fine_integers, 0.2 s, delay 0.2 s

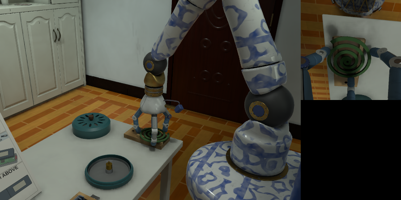R 409 -32 35, 0 0 -100, 39 92 1, 90, tips 0 -57 147, 45 26 147, -43 25 147. Camera -11 687 529, 47 -78 -40, -85 -53 3
40866,-3219,3533,6196,30763,79,8979,0,-5650,14660,4542,2648,14688,-4274,2518,14653

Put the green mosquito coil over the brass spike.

40894,-2292,5441,6197,30761,83,7479,0,-4923,14655,3800,2252,14676,-3474,1918,14553
